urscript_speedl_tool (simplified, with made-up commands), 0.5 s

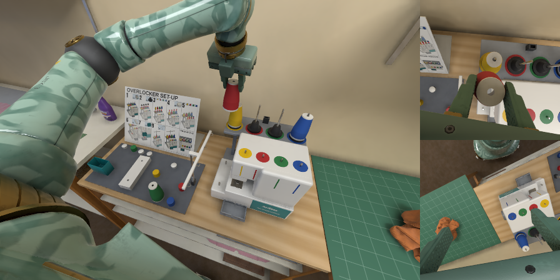R 245 2 86, 0 100 0, -87 0 49, 110. L 70 217 453, 17 91 38, 90 1 -44, 37. Base. Head 30 45. Camera 646, 0 70 71, 100 0 0

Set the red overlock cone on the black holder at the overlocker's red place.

right: speedl(in_tool([0.000, 0.000, 0.000, 0.00, 0.00, 0.00]), a=5)
right: rq_move(0)
left: speedl(in_tool([0.112, 0.124, 0.002, -0.20, 0.00, 0.42]), a=5)
left: rq_move(190)
set_base([0.000, 0.000, 0.000])
set_head([0.00, 0.00])
